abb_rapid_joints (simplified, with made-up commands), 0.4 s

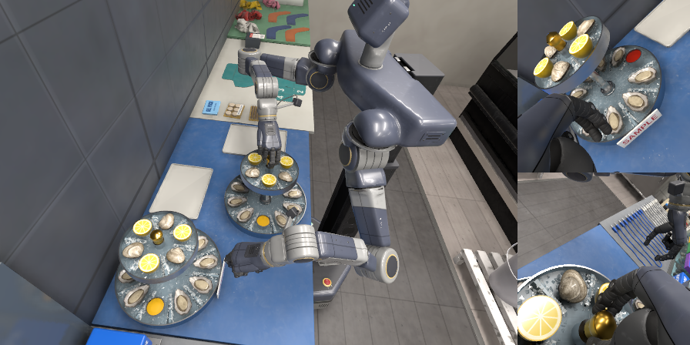R joints 28 85 -81 120 91 -63 -1, 286 41 249, 0 0 -100, -6 100 0, 23, tips 14 27 124, 24 64 125, 6 65 125, -10 43 56, -22 42 51. L joints 95 46 -62 109 67 -89 -24, 394 389 187, 0 0 -100, -94 34 0, 43, tips 14 -18 124, 24 -76 125, 6 -76 126, -10 -40 66, -21 -39 59. Torso joints 613. Base. Camera 442 713 910, -12 -67 -73, -99 10 6
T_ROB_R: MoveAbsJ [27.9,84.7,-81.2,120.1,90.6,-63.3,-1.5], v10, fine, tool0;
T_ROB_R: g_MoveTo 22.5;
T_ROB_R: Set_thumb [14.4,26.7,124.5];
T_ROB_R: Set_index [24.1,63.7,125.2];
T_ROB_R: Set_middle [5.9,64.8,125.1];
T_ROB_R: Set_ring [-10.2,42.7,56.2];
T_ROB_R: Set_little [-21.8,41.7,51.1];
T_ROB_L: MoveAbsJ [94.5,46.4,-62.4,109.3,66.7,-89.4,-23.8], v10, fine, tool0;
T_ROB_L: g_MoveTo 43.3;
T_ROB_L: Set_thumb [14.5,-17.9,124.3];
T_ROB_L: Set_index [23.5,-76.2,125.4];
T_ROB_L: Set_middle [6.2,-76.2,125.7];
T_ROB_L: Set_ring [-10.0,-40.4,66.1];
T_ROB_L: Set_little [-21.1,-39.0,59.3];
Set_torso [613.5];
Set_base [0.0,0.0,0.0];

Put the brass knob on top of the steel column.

T_ROB_R: MoveAbsJ [28.0,83.8,-82.4,120.3,89.3,-62.7,-1.7], v20, fine, tool0;
T_ROB_R: g_MoveTo 7.5;
T_ROB_R: Set_thumb [14.9,40.5,121.3];
T_ROB_R: Set_index [22.6,58.9,123.3];
T_ROB_R: Set_middle [6.0,57.7,122.7];
T_ROB_R: Set_ring [-10.3,43.0,56.1];
T_ROB_R: Set_little [-21.4,41.4,51.3];
T_ROB_L: g_MoveTo 43.4;
T_ROB_L: Set_thumb [14.6,-18.6,124.3];
T_ROB_L: Set_index [23.5,-76.2,125.5];
T_ROB_L: Set_middle [6.2,-75.9,125.6];
T_ROB_L: Set_ring [-10.0,-40.5,66.1];
T_ROB_L: Set_little [-21.2,-39.1,59.4];
